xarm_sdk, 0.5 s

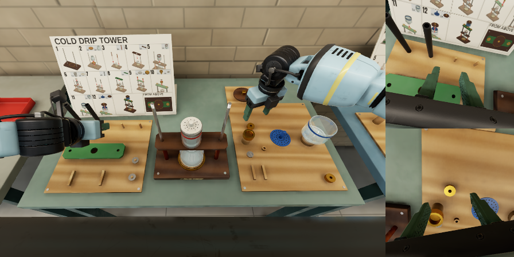R 581 -229 85, 0 1 -100, 35 -94 -1, 73. L 501 297 122, 65 0 -76, 0 -100 1, 37. Base. Head 0 55. Camera 179 0 570, 57 0 -82, 0 -100 0
right.set_servo_cartesian([581.0, -228.8, 85.1, -179.5, -0.2, 20.3])
right.set_gripper_position(564)
left.set_servo_cartesian([500.7, 296.7, 121.9, 179.4, -40.9, 0.5])
left.set_gripper_position(287)
base.move(0.0, 0.0, 0.0)
head.move(-0.1, 55.0)

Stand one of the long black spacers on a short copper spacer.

right.set_servo_cartesian([580.9, -229.1, 85.9, -179.5, -0.2, 20.3])
left.set_servo_cartesian([532.0, 354.5, 91.9, 179.4, -44.7, 0.9])
base.move(0.2, 0.0, 0.0)
